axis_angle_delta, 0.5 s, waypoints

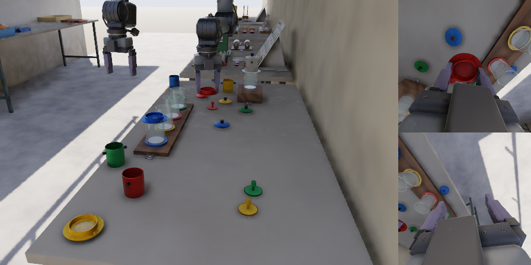R 463 6 186, 0 0 -100, 0 -100 0, 94. L 370 312 132, 0 0 -100, 49 -87 -1, 58. Base. Camera 1436 741 469, -84 -36 -41, -40 92 0

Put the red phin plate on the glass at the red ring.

right position: 0.0 0.0 0.0
left position: 3.9 -10.2 0.5; rotation: -0.97 -0.24 -0.05 0.3; gripper: 5.2
base: 0.0 0.0 0.0
